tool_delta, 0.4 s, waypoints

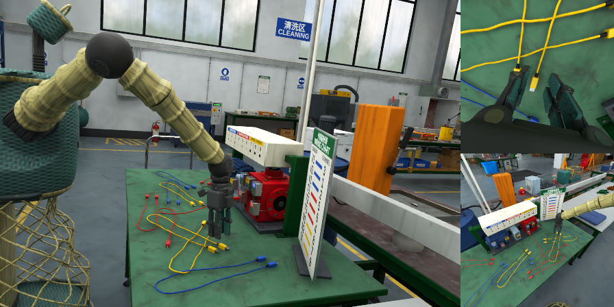R 9 475 1064, 7 100 -6, 65 0 76, 36. Base. Camera 533, 2 18 98, 100 -10 0

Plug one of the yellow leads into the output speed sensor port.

R503498536500499498500 B500500500
